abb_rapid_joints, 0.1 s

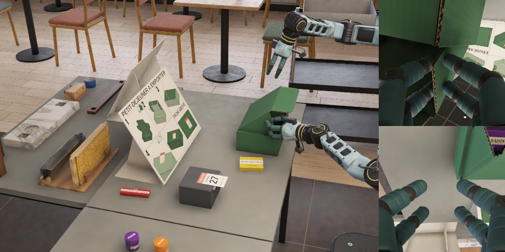R joints 72 47 -59 104 69 -95 -43, 541 -197 218, 32 6 -94, -4 100 5, 32, tips 19 -24 131, 19 24 131, -19 24 131, -19 -24 131. L joints 10 51 -46 124 -25 -27 -14, 501 94 123, 85 -49 -21, 47 87 -14, 0, tips 18 8 131, 19 -8 131, -19 -9 132, -19 7 130. Torso joints 690. Base. Camera 287 1698 1018, 27 -83 -49, -95 -30 -2
T_ROB_R: MoveAbsJ [71.8,47.1,-59.0,103.9,69.1,-94.8,-42.5], vmax, fine, tool0;
T_ROB_R: g_MoveTo 32.1;
T_ROB_R: Set_thumb [18.5,-24.0,130.9];
T_ROB_R: Set_index [18.6,24.3,131.1];
T_ROB_R: Set_middle [-18.6,23.6,131.2];
T_ROB_R: Set_ring [-18.6,-24.2,131.2];
T_ROB_L: MoveAbsJ [9.6,51.5,-46.5,124.2,-24.8,-26.6,-13.7], vmax, fine, tool0;
T_ROB_L: g_MoveTo 0.3;
T_ROB_L: Set_thumb [18.4,8.1,130.8];
T_ROB_L: Set_index [18.6,-8.4,131.1];
T_ROB_L: Set_middle [-18.6,-8.9,131.9];
T_ROB_L: Set_ring [-18.6,7.5,130.0];
Set_torso [690.0];
Set_base [0.0,0.0,0.0];

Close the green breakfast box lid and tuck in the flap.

T_ROB_R: MoveAbsJ [77.6,31.3,-63.2,85.2,67.6,-100.7,-42.5], vmax, fine, tool0;
T_ROB_R: g_MoveTo 32.2;
T_ROB_R: Set_index [18.6,25.1,130.8];
T_ROB_R: Set_middle [-18.6,24.2,131.2];
T_ROB_L: MoveAbsJ [9.4,51.4,-46.3,124.0,-25.1,-26.1,-13.4], vmax, fine, tool0;
T_ROB_L: g_MoveTo 0.0;
T_ROB_L: Set_thumb [18.5,4.8,129.9];
T_ROB_L: Set_index [18.6,-1.2,128.1];
T_ROB_L: Set_middle [-18.6,0.2,127.7];
T_ROB_L: Set_ring [-18.6,6.3,129.9];
Set_base [0.2,0.1,0.0];
